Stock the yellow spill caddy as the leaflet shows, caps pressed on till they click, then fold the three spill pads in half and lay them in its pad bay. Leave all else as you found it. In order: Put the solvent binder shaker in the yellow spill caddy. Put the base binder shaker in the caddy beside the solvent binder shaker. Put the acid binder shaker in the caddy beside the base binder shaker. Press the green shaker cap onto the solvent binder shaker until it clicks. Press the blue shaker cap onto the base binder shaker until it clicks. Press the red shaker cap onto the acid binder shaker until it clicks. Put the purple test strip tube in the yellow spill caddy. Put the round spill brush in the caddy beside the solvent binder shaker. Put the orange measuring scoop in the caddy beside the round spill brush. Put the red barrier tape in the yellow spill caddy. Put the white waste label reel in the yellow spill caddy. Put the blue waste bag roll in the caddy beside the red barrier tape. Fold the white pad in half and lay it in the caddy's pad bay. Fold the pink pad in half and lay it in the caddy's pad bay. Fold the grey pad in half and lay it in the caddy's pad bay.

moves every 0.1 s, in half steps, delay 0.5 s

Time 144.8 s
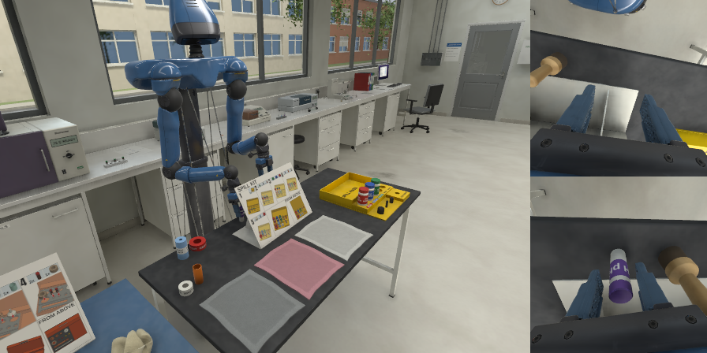C523 R465693594519598490550500587046e375636616 L498665643510599491567500574063e448635709

R500500500500500500495
hold
R500498500500500500495
hold
hold
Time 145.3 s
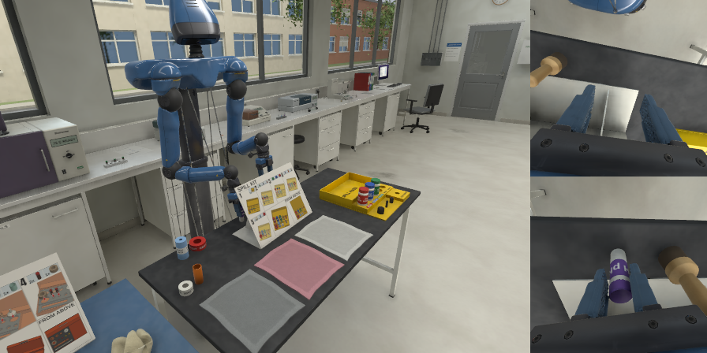C523 R465693594518598490550500587031e375636616 L498665643510599491567500574063e448635709

hold
R500500500500500500495
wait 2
R500482500 L500500500500500500483
R498464499
R495448497
R486438492
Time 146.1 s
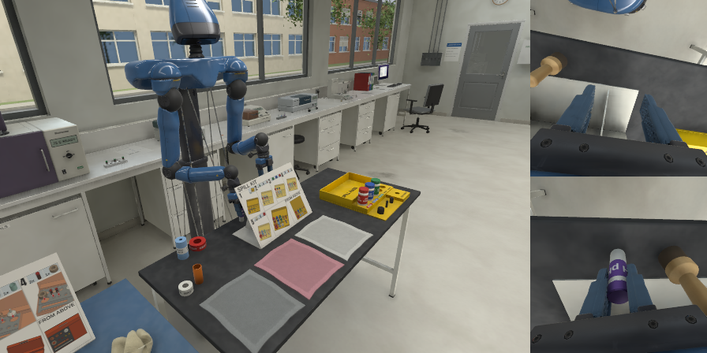C523 R465692594518598490550500587024e375636615 L498665643510599491567500574063e448635709

R471442483499506502500
R456454472499510502500 L498500499
R448460467500512500500 L491500488500502500500
R442462464500512500500 L483500474498504499500
R441464463499512502500 L473502459498506496500
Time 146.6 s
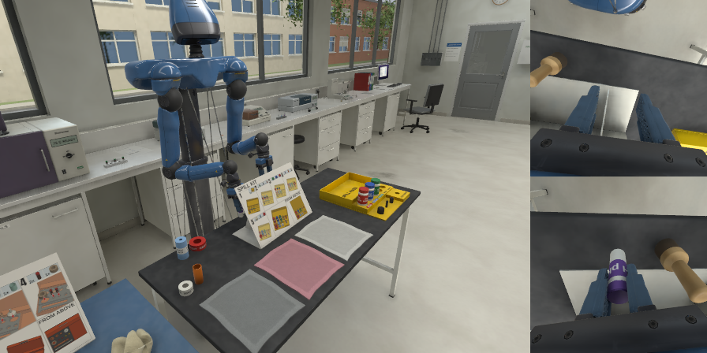C523 R464684594519598490550499587024e375636616 L498665643510599491567500574046e448635709

R442466461499512502500 L467504446498506496500
R442466461499512502500 L465506442497508498500
R445466463499512502500 L465506442497508498500
R454472471499508502500 L465504442497508498500
R466480480500506500500 L463506441495508497500
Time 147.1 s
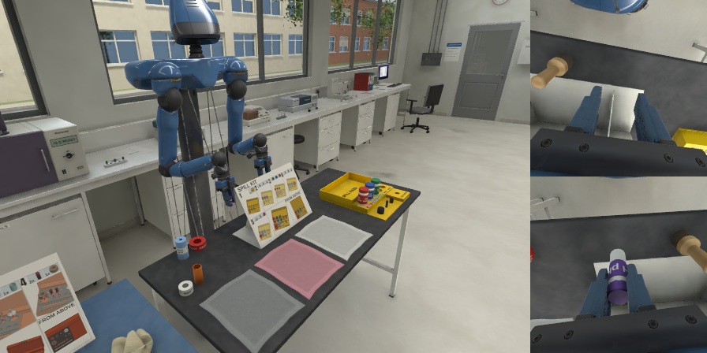C523 R451671585517598488558499582024e369634620 L496665639510599490569500573046e450635708

R484490488500504500500 L464508444495508497500
L467512446497506498500
R500500500 L479528453498504499500
L489546463
L495558481
